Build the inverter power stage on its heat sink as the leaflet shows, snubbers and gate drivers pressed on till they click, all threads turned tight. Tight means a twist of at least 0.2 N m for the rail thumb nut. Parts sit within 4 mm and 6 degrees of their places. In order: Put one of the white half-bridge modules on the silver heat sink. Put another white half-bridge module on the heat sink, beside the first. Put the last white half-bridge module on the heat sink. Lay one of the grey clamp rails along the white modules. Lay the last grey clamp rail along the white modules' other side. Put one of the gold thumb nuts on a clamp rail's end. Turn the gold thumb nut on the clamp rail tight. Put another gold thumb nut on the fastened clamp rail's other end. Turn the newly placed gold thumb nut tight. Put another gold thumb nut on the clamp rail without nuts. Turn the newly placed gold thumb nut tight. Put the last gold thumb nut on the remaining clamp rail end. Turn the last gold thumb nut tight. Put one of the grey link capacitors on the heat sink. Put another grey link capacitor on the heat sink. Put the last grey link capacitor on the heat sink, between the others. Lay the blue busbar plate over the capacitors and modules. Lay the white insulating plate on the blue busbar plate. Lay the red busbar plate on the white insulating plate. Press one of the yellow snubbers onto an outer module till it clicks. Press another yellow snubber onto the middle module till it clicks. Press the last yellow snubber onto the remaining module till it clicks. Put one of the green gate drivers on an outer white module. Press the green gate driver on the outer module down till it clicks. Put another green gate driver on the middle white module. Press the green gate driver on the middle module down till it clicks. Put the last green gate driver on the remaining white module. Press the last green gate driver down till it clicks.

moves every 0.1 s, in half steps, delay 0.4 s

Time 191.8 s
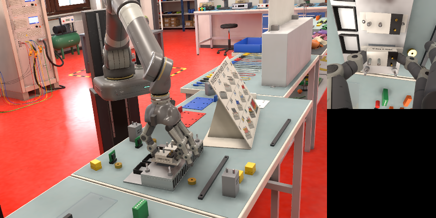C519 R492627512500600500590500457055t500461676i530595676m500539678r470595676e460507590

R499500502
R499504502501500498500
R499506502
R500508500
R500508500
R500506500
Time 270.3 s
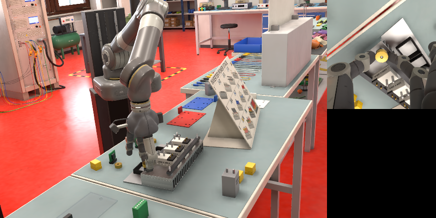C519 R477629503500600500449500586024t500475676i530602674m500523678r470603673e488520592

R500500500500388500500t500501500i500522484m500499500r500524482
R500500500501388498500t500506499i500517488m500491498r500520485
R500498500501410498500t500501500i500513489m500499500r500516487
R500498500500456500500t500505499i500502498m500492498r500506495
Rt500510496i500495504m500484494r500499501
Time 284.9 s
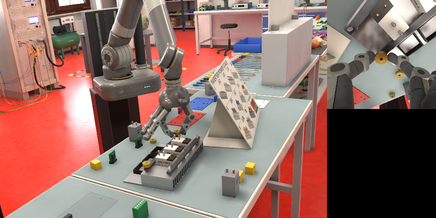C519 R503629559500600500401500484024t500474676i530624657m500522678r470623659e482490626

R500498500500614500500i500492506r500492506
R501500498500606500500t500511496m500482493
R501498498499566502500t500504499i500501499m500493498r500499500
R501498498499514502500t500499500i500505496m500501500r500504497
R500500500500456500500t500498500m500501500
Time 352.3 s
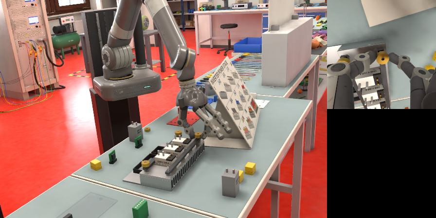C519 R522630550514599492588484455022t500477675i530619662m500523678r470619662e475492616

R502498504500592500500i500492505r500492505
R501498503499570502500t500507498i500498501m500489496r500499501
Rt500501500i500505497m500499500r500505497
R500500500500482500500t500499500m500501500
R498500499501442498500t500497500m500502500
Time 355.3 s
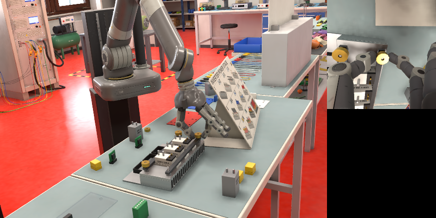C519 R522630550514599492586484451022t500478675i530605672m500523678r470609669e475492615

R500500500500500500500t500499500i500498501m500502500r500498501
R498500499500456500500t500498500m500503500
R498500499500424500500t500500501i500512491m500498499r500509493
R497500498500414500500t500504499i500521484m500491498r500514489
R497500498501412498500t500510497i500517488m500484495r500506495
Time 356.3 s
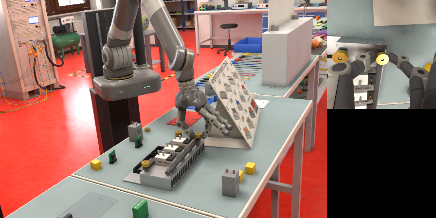C519 R522630550515599494592484464020t500478675i530617664m500522678r470617663e473492613

R502498501499554502500t500503499i500501499m500495498r500501500
R498498499499510502500t500499500i500506496m500501500r500505497
R498498499500464500500t500498500m500502500
R497500498500430500500t500499500i500509493m500499500r500509493
R497500498500414500500t500505499i500510493m500491498r500512491
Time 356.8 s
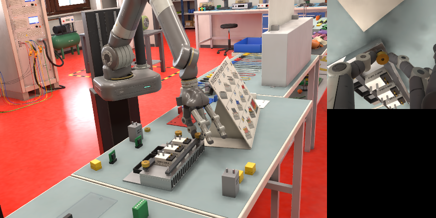C519 R522630550508599486548484414021t500478676i530609669m500522678r470607670e484493623

R498500499501412498500t500511496i500501499m500483494r500504497
R500500500501440498500t500516494i500492506m500476490r500492505
R499498502501512498500t500513495i500492506m500479491r500492506
R501498503500570500500t500511496i500492505m500481493r500492505
R502498504499590502500i500492505m500482493r500492505
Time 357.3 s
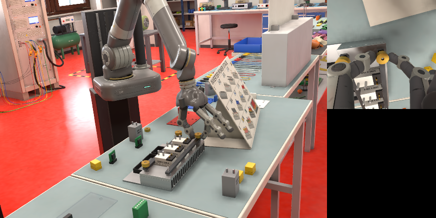C519 R522630550514599493589484457021t500477675i530620661m500522678r470619661e474492615

R502498504500590500500t500509497i500493504m500484494
R502498501498562499500t500504499i500500501m500493498r500500501
R502498501497522501500t500499500i500505497m500501500r500505497
R500498500500474500500t500499500m500502500
R498500499500436500500t500497500m500502500
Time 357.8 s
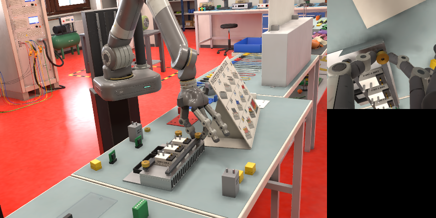C519 R522630550509599487557484419020t500478675i530607670m500522678r470606670e481492621

R497500498500418500500t500504499i500513490m500491498r500514490
R497498498501412498500t500510497i500506496m500482494r500507495
R498498499501428498500t500516494i500496503m500475490r500497502
R498500499500496500500i500492506r500493505
R500500500500562500500t500513495i500492506m500480492r500497502e535496531
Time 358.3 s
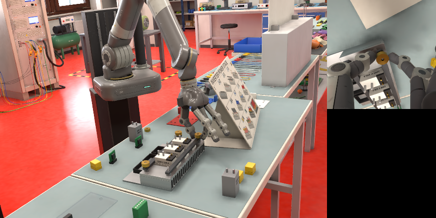C519 R522630550512599490578484440024t500476675i530614665m500524678r470614665e477492617

R501498503500588500500t500511496i500492505r500501499
R502498501500592500500i500492505m500481493r500501499
R500498500499570502500t500506498i500498501m500490497r500502499
Rt500501500i500505497m500499500r500503498
R497500501500482500500t500499500m500501500
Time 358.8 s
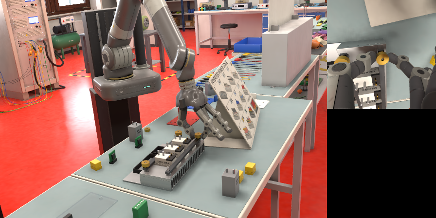C519 R522630550512599489572484432020t500478675i530609669m500521678r470607671e479492619

R496500499500442500500t500498500m500502500
R497500498500418500500t500502500i500515488m500495499r500519485
R499500497501412498500t500507498i500509493m500486496r500517487
R499498497501420498500t500513496i500499500m500478492r500510493
R500498500501482498500t500514495i500492506m500477491r500499500
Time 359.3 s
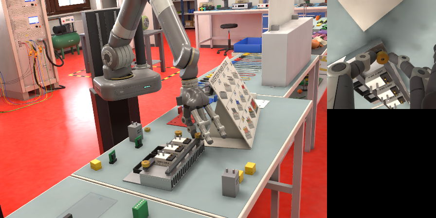C519 R522630550510599487565484425024t500477675i530610668m500524678r470605672e480492620

R501500503500554500500t500513495i500492506m500479492r500495504
R502498504500584500500t500510496i500492505m500482493r500493505
R502498504500590500500t500508497i500492505m500485494r500492505
R502498504500576500500t500505498i500497502m500491497r500497502
R502498501497538501500t500501500i500504498m500498500r500505496
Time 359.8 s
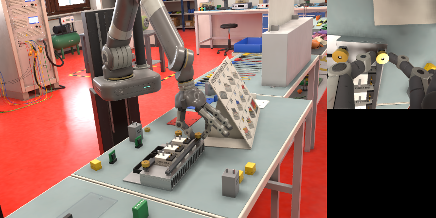C519 R522630550514599491584484448020t500478675i530612667m500522678r470614666e475492616

R500498500497492501500t500499500m500501500r500510493
R498500499500448500500t500498500m500502500
R498500499502422501500t500500501i500513490m500497499r500517487e462498467
R497500498501414498500t500503500i500513490m500492498
R498500499501416498500t500509497i500505496m500484495r500508493
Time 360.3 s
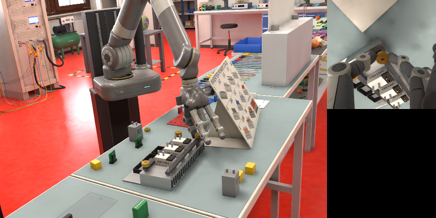C519 R522630550508599486552483416023t500477676i530610668m500523679r470607671e482492622

R498500499500468500500t500514495i500496503m500478492r500498502
R500500500500540500500t500511496i500492506m500482493r500492506
R501498503500580500500t500507497i500492506m500487495r500493505
R501498503500590500500t500505498i500492506m500490497r500493505
R501498503500582500500t500503499i500496503m500494498
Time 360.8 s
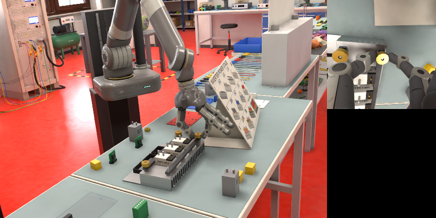C519 R522630550515599494592484463020t500478675i530619662m500521678r470618663e473492614

R499498502499546502500t500501500i500502498m500498500r500501499
R500500500499502502500t500499500i500505496m500501500r500504497
R498500499500456500500t500498500m500501500
R497500498501424498500t500501500m500498500e460498470
R497500498501414498500t500501500i500511491m500498499r500510492
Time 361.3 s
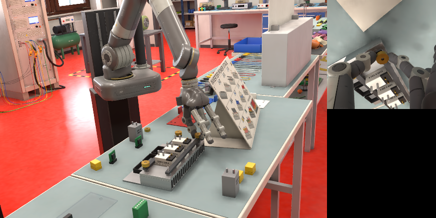C519 R522630550508599486548484414022t500477676i530610668m500522679r470610669e483492622

R498498499501412498500t500505499i500508494m500491497r500509493
R500498500500454500500t500508497i500499501m500485494r500500499
R500500500500528500500t500510496i500492506m500482493r500493505
R501500503500576500500t500507498m500487496r500492506
R501498503500590500500i500492506m500487496r500492505
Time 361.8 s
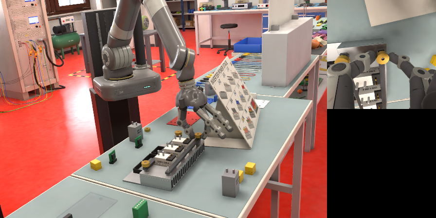C519 R522630550515599494591484461024t500477676i530622659m500524679r470621661e474493614

R502498501497586501500
R502498501497554501500t500503499i500499500m500495498r500501500
R500498500500512500500t500500499i500504497m500501500r500506496
R498500499500464500500t500498500m500502500
R498500499500428500500t500499500i500511492m500499500r500509493
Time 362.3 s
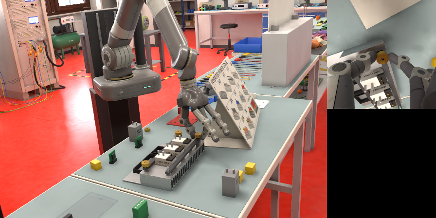C519 R522630550509599486554484417022t500477676i530611668m500523678r470609668e482492622

R497498498501414498500t500504499i500509493m500492498r500509493
R497498498501412498500t500509497i500500499m500485495r500501500
R498500499500442500500t500514495i500495504m500478491r500493505
R502500501500512500500t500513495i500493505m500478491
R501498503500568500500t500512496i500496503m500479492r500492506
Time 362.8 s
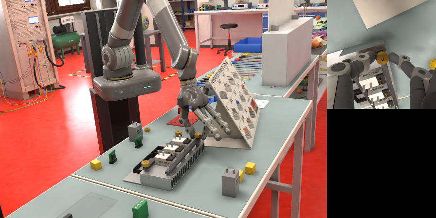C519 R522630550513599490581484443024t500476676i530622660m500523678r470620661e476492617

R502498504500590500500t500510497i500497502m500482494r500492505
R502500504500592500500m500483494e555500544
R502498501498562499500t500504499m500492498r500499500
R500498500497520501500t500499500i500503498m500500499r500506496
R498500499500474500500t500498500m500502500
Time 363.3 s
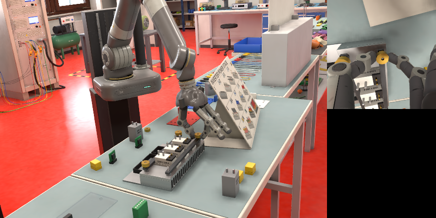C519 R522630550511599489569484430019t500479675i530609670m500521678r470611668e478492619

R498500499500434500500t500497500m500503500
R497500498500416500500t500503499i500517487m500493498r500511491
R497500498501414498500t500510497i500513490m500484495r500505496
R500500500503422499500t500515495i500505496m500476491r500495503
R500498500500454500500t500515495i500494504m500475491r500492506
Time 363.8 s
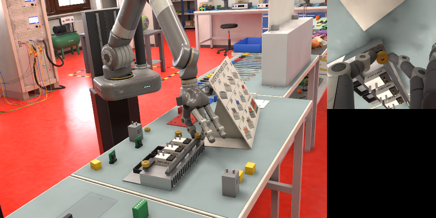C519 R522630550511599488568484428025t500476675i530608670m500524678r470613666e479492619

R500500500500486500500i500492506r500492505
Rt500512496i500492506m500480493r500492505
Rt500507498i500492505m500488496r500492505
R501500503501510498500t500505499i500492505m500491497r500493504
R501500503500542500500t500505499i500494504m500491497r500493504
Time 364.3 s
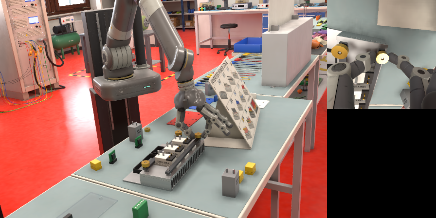C519 R522630550515599495595484474021t500478675i530614666m500522678r470611667e472493612

R501500503500576500500t500506498i500494503m500490496r500494504
R502500504500590500500t500507498i500496502m500488496r500494503
R502500504499592502500t500508497m500486495r500495503
R502500501497570501500t500504499i500501500m500493498r500499500
Rt500499500i500502499m500500501r500503498
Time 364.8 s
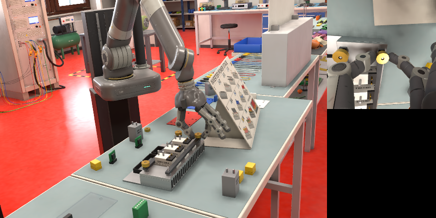C519 R522630550514599491582484446022t500477676i530603673m500523678r470600673e475492616

R500500500500484500500t500498500m500502500
R498500499500442500500t500497500m500503500e473498479
R498500499500418500500t500502499i500522484m500494498r500525483
R498498496500412500500t500508498i500517488m500486496r500521487
R498498496501422498500t500513496i500506496m500479493r500508495
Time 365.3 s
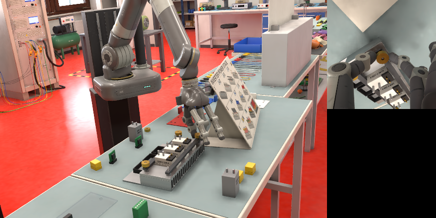C519 R522630550509599486554484417025t500476676i530602673m500525679r470599674e482492621

R498500499501482498500t500515495i500493505m500476490r500494504
R499500502500552500500t500513495m500478491r500492506
R501498503500586500500t500511496i500492505m500479492r500492505
R502498501500592500500t500509497i500492505m500481493r500492505
R502498501499576502500t500506498i500497502m500489496r500497502
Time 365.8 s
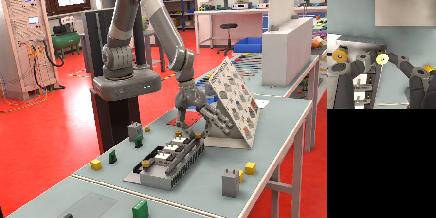C519 R522630550515599494591484462019t500479675i530615665m500521678r470615664e473492614

R500498500499536502500t500501500i500503498m500498500r500504498
R498500499498492499500t500499500i500505497m500501500r500506497
R497500498498450499500t500498500m500502500
R497500498500420500500t500500501i500515488m500498500r500514489
R498500499502412501500t500503499i500513490m500492498r500511491
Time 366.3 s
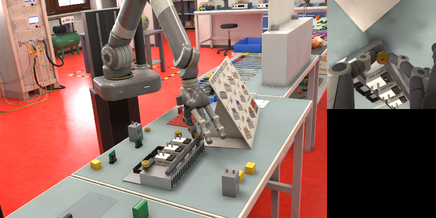C519 R522630550507599486548484414021t500478675i530607670m500522678r470608669e483492622

R498500499501414498500t500509497i500504497m500484495r500503498
R500500500501468498500t500514495i500492506m500477491r500492506
R500498500500542500500t500512496i500492506m500481493r500492506
R501498503500582500500t500509497i500492506m500484494r500492506e545496540
R502498504500590500500t500507497i500492505m500487495r500492505
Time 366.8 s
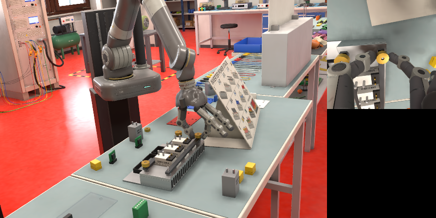C519 R522630550515599494592484463021t500477675i530622659m500522678r470622660e472492613

R502498501500582500500t500504498i500495503m500491497r500495503
R502498501497546501500t500501499i500502499m500497499r500502499
R499498502497500501500t500499500i500506496m500501500r500506496
R497500501500456500500t500499500m500502500
R497500498502426501500i500512490m500497499r500512490
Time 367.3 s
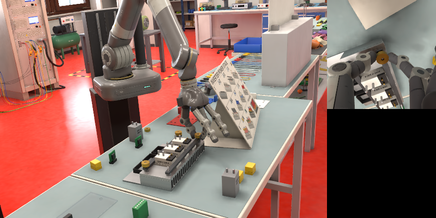C519 R522630550509599487552484416021t500478675i530608669m500522678r470608669e482492621

R498500496501414498500t500505498i500508494m500488496r500508494
R498500499501412498500t500511496i500498501m500479492r500499501
Rt500515495i500492506m500476491r500492506
R501498503500528500500i500492506
R502498504500578500500i500492505r500492505
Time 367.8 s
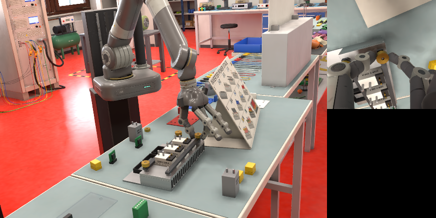C519 R522630550513599491582484446023t500476675i530621660m500522678r470621660e476492616

R502498504500590500500t500512496i500492505m500478492r500492505
R502498504500588500500t500509497m500483494r500494504
R501498503500556500500t500504499i500501499m500493498r500501499
R500498500499512502500t500499500i500505497m500501500r500506497
R498500499500466500500t500498500m500502500
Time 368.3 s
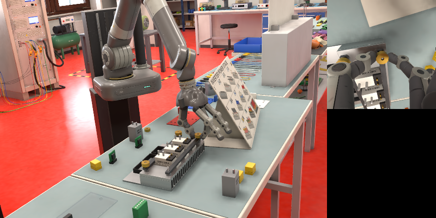C519 R522630550511599488567484428020t500478675i530609668m500521678r470609668e479492619

R498500499500430500500t500499501i500510493m500499500r500510493
R497500498501416498500t500504499i500512491m500491497r500510492
R498500499501412498500t500510497i500504498m500482494r500505496
R498500499500440500500t500515494i500494505m500475490r500497502e477504477
R499498502500512500500t500512496i500492506m500479492r500492506
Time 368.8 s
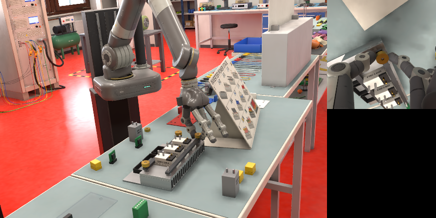C519 R522630550511599488570484430025t500476676i530613666m500524679r470615665e478492618

R501498503500570500500t500510497i500492506m500481493r500492506
R502498504500590500500t500509497i500492505m500483494r500492505
R501498503498592499500t500507498m500486495r500493505
R501498503498562499500t500503499i500499500m500494498r500499500
Rt500500499i500505496m500501500r500505497
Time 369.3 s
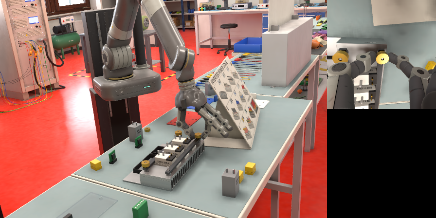C519 R522630550513599491581484443020t500478675i530612667m500521678r470614666e476492616

R498498499500476500500t500498500m500501500
R498500499500434500500t500497500i500504498m500502500
R497500498500416500500t500503499i500513491m500492497r500510492
R498500496500414500500t500510497i500505496m500483494r500506495
R500498500500430500500t500515495i500497502m500475490r500500499
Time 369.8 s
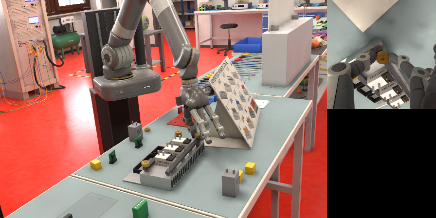C519 R522630550509599486555484418023t500477675i530611667m500524679r470614666e481492621

R499498502501496498500i500493505r500493505
R501500503500562500500i500496503r500492506
R502498504500588500500r500492505e552496545
R502498504500592500500i500501499m500477491r500492505
R502498501500570500500t500506498i500501500m500488496r500499501
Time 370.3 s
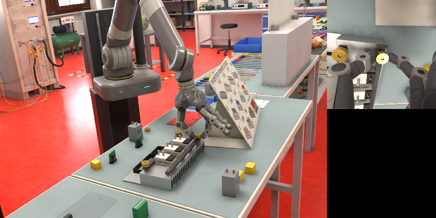C519 R522630550515599493590484460020t500478675i530610669m500522678r470616664e472492613

R502498501t500501500m500499500r500505497
R500498500497486501500t500499500m500501500
R498500499500444500500t500498500i500500501m500503500
R498500499500420500500t500502499i500516487m500494498r500512490
R497500498501412498500t500508498i500512491m500484495r500506495
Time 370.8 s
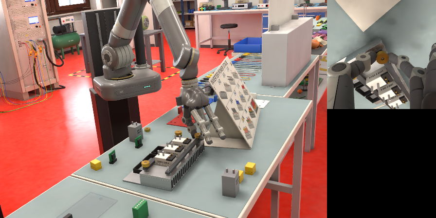C519 R522630550508599486549484414022t500477675i530607671m500522678r470610668e483492622

R498498499501420498500t500514495i500508494m500477491r500496503
R498500499500482500500t500515495i500499501m500477491r500492506
R500498500500552500500t500514495i500494505r500492506
R501498503500586500500t500513495i500493505r500492505
R502500501500592500500t500512496i500494504m500479492r500492505
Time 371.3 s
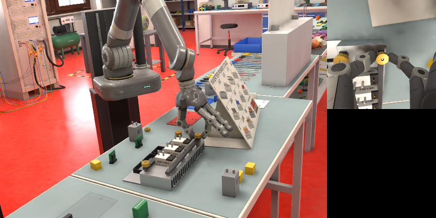C519 R522630550515599494592484465020t500478675i530618663m500521678r470618662e473492613

R502498501497576501500t500507498i500499500m500487496r500497502
R500498500497536501500t500501500i500506496m500498500r500504498
R497498501500492500500t500499500m500501500r500506496
R497500498500450500500t500498500m500502500
R497500498500422500500t500501500i500514488m500496499r500515489
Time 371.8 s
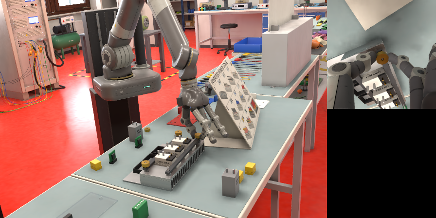C519 R522630550508599486551484415020t500478675i530606672m500521678r470606671e482492622

R498500499501412498500t500506499i500510491m500489497r500510492
R498500499503414499500t500511496i500504496m500481493r500499500
R500500500500468500500t500515495i500498501m500476491r500494505
R502500501500542500500t500512496i500496503m500478492r500495503
R502498504500580500500t500511496i500497502m500481493r500498502
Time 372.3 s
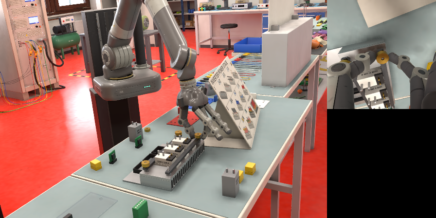C519 R522630550514599491584484449022t500477676i530617664m500523678r470621660e474492615

R502498504500590500500t500509497i500499501m500484494r500496502e551498546
R501498503498584499500t500506498m500489496r500496503
R502498501497546501500t500502499m500497499r500501500
R500498500500502500500t500499500m500501500r500503498
R498500499500458500500t500498500i500501499m500502500
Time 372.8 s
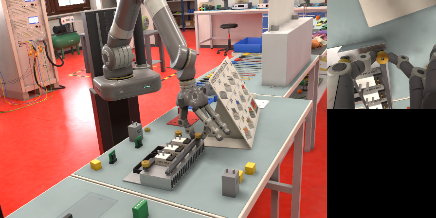C519 R522630550510599488564484425020t500478675i530608671m500522678r470610668e479492619

R498500499500426500500t500501500i500510493m500498499r500514489
R497500498500414500500t500506498i500514489m500488496r500514489
R498498496501412498500t500512496i500509493m500479493r500508494
R499498497501432498500t500515495i500499500m500476491r500497502
R498500499501468498500i500494505r500492506
